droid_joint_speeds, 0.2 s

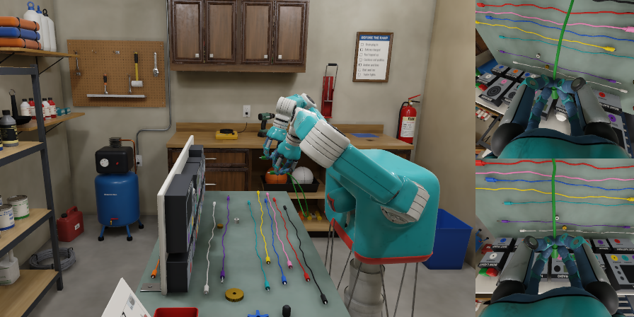R joints 138 83 -98 127 119 -84 22, 347 -244 292, 26 0 -96, 68 71 18, 9, tips 0 -8 123, 8 0 122, 0 15 123, -14 0 123. L joints 120 42 -69 111 107 -74 57, 343 -33 289, 25 -34 -91, -68 61 -41, 8, tips 0 6 121, 9 0 122, 0 -15 123, -14 0 123. Torso joints 404. Base. Camera 568 1157 626, -6 -97 -24, -100 6 2

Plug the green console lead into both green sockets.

[0.00, 0.01, 0.00, 0.00, 0.00, 0.00, 0.00, 1.00, 0.000, 0.000, 0.000, 0.000, 0.000, 0.000, 0.000, 0.000, 0.000, 0.000, 0.000, 0.000, 0.00, 0.00, 0.00, 0.00, 0.00, 0.00, 0.00, 1.00, 0.000, 0.000, 0.000, 0.000, 0.000, 0.000, 0.000, 0.000, 0.000, 0.000, 0.000, 0.000, 0.000, 0.000, 0.000, 0.00]
